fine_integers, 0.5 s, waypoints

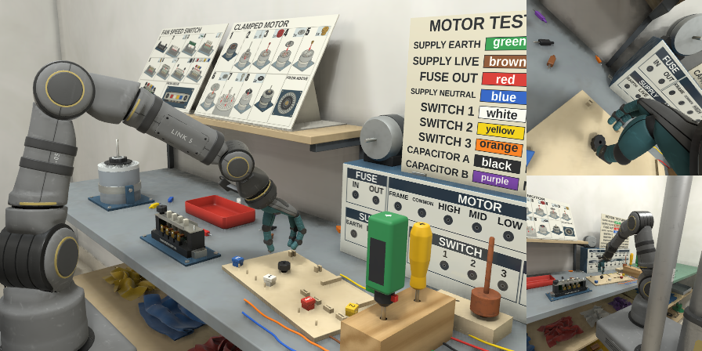R 506 -78 65, 0 0 -100, 97 -23 0, 35, tips 13 16 104, 20 63 105, 5 63 105. Base. Camera -135 -810 442, 61 76 -23, 78 -63 0
50633,-7771,6533,-24605,-19512,-57,3501,1259,1553,10430,2026,6316,10549,539,6312,10550,0,0,0

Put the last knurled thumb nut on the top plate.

50663,-8508,2838,-24628,-19535,-48,3515,1318,1546,10429,2024,6322,10547,536,6361,10546,-4,11,2
